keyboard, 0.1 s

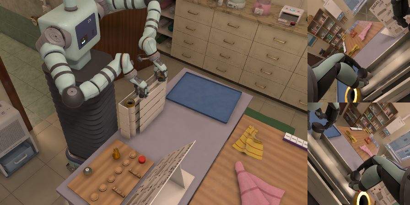R -29 867 956, 0 100 -1, 89 0 -46, 22, tips 12 15 104, 13 63 105, 5 36 62. L 71 867 1094, 0 100 0, -85 0 52, 21, tips 13 -16 104, 13 -63 105, 5 -37 62. Base. Camera 1968, 3 69 72, 100 -4 0

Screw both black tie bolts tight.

R> w1 q4 L> s1 q3
